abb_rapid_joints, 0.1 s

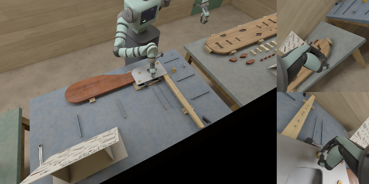R joints 51 56 -22 98 77 -123 111, 587 -355 50, -1 5 -100, 76 -65 -4, 2, tips 11 28 89, 15 48 91, 6 38 53. L joints 83 111 -68 124 106 -58 45, 466 355 150, 0 0 -100, -98 20 0, 12, tips 13 -27 104, 18 -52 105, 3 -52 105. Torso joints 192. Base. Camera 1018 -820 845, -42 31 -85, 62 78 -3
T_ROB_R: MoveAbsJ [51.2,55.6,-21.8,98.3,77.0,-123.2,111.3], vmax, fine, tool0;
T_ROB_R: g_MoveTo 2.3;
T_ROB_R: Set_thumb [11.4,28.0,89.4];
T_ROB_R: Set_index [15.4,47.8,91.5];
T_ROB_R: Set_middle [5.7,38.0,53.1];
T_ROB_L: MoveAbsJ [83.0,110.6,-68.1,123.8,105.7,-58.2,44.7], vmax, fine, tool0;
T_ROB_L: g_MoveTo 12.4;
T_ROB_L: Set_thumb [13.0,-26.5,104.1];
T_ROB_L: Set_index [17.9,-51.5,105.3];
T_ROB_L: Set_middle [3.4,-51.5,104.7];
Set_torso [192.4];
Set_base [0.0,0.0,0.0];

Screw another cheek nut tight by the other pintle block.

T_ROB_R: MoveAbsJ [58.7,53.3,-30.5,93.1,89.6,-145.2,149.6], vmax, fine, tool0;
T_ROB_R: g_MoveTo 0.0;
T_ROB_R: Set_thumb [14.3,33.4,88.3];
T_ROB_R: Set_index [16.6,41.5,88.5];
T_ROB_L: MoveAbsJ [83.1,110.6,-68.0,123.6,105.9,-58.2,44.5], vmax, fine, tool0;
T_ROB_L: g_MoveTo 13.0;
T_ROB_L: Set_thumb [13.1,-26.4,104.1];
T_ROB_L: Set_index [17.9,-51.6,105.4];
T_ROB_L: Set_middle [3.4,-51.7,104.8];
